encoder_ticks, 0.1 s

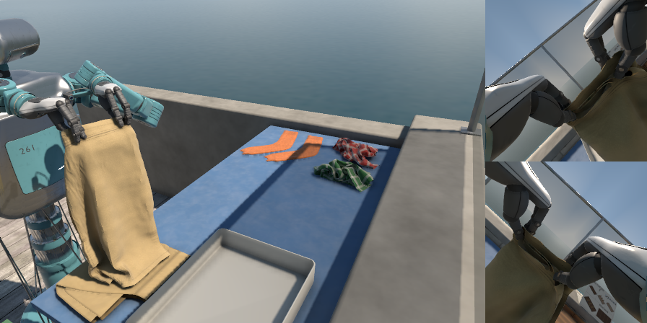R joints 122 43 -94 132 38 -80 90, 514 -105 436, 61 8 -79, 78 10 62, 0, tips 21 34 125, 21 52 126, 4 47 126. L joints 77 16 -47 120 20 -92 48, 537 14 436, 58 -19 -79, -75 25 -61, 0, tips 14 -36 125, 22 -51 126, 3 -49 125. Torso joints 323. Base. Camera 1242 -589 752, -44 78 -46, 88 48 -3
3437,2533,983,3547,2480,1134,3068,0,21,34,125,21,52,126,4,47,126,2930,2231,1508,3411,2271,1004,2594,0,14,-36,125,22,-51,126,3,-49,125,323,0,0,2048

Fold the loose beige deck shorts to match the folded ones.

3433,2537,981,3571,2502,1124,3076,0,20,71,107,18,24,111,5,35,118,2917,2229,1501,3440,2272,964,2609,0,20,-75,105,18,-25,112,5,-38,119,323,0,0,2048
